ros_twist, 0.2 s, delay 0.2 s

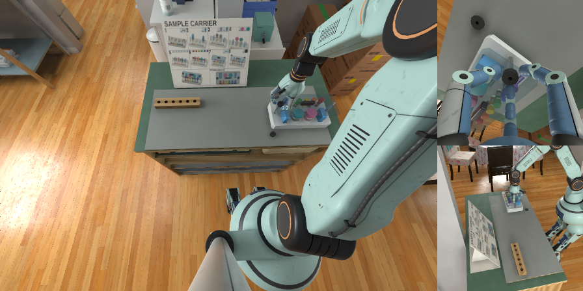R 434 -94 947, 0 -1 -100, 100 10 0, 34, tips 0 -25 147, 22 12 146, -22 13 146. Base. Camera 29 207 1493, 36 -2 -93, -4 -100 0

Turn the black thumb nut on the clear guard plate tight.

twist: {linear: {x: 0.000, y: 0.000, z: 0.000}, angular: {x: 0.01, y: 0.04, z: 2.06}}
gripper: {position: 0.034}
thumb: {thumb_x: 0.000, thumb_y: 0.000, thumb_z: 0.000}
index: {index_x: 0.000, index_y: 0.000, index_z: 0.000}
middle: {middle_x: 0.000, middle_y: 0.000, middle_z: 0.000}
cmd_vel: {linear: {x: 0.000, y: 0.000}, angular: {z: 0.00}}
